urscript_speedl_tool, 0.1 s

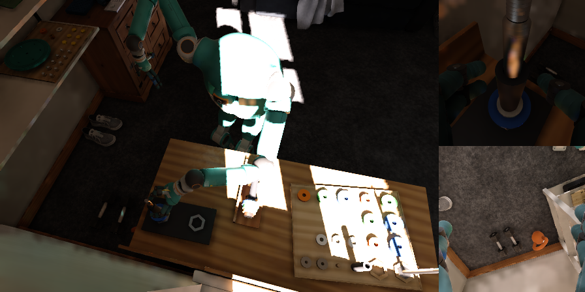R -421 991 953, -1 100 1, 83 1 -56, 126, tips 0 -75 146, 12 74 147, -12 74 147. L -311 999 269, -78 56 -28, -34 0 94, 54, tips 0 36 145, 12 -35 146, -12 -35 146. Base. Camera 1181, -4 88 48, 100 4 0

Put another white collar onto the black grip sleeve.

speedl(in_tool([0.000, 0.000, 0.000, 0.00, 0.00, 0.00]), a=5) # right
rq_move(0) # right
set_thumb([0.000, 0.000, 0.000]) # right
set_index([0.000, 0.000, 0.000]) # right
set_middle([0.000, 0.000, 0.000]) # right
speedl(in_tool([-0.001, 0.000, -0.029, 0.00, 0.00, 0.00]), a=5) # left
rq_move(144) # left
set_thumb([0.000, 0.000, 0.000]) # left
set_index([0.000, 0.000, 0.000]) # left
set_middle([0.000, 0.000, 0.000]) # left
set_base([0.000, 0.000, 0.00])
